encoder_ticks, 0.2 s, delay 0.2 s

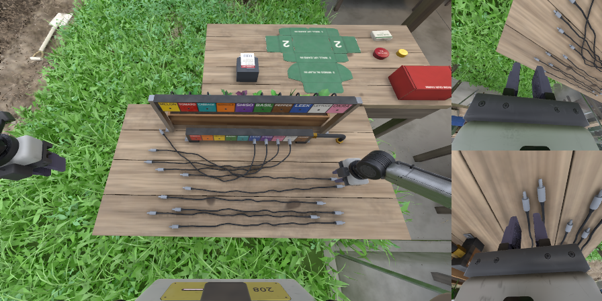R joints 81 79 -121 107 74 -53 123, 361 -479 66, 0 0 -100, -100 -3 0, 25. L joints 106 94 -99 128 94 -96 55, 330 451 333, 0 0 -100, 34 -94 0, 25. Torso joints 415. Base. Head 0 69. Camera 216 0 739, 36 0 -93, 0 -100 0
2966,2948,674,3269,2890,1446,3443,25,3256,3116,919,3510,3113,955,2672,25,415,0,0,2048,2048,2831

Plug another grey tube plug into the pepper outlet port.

2953,2938,672,3258,2885,1460,3473,25,3256,3116,919,3509,3113,955,2672,25,415,0,0,2048,2048,2830
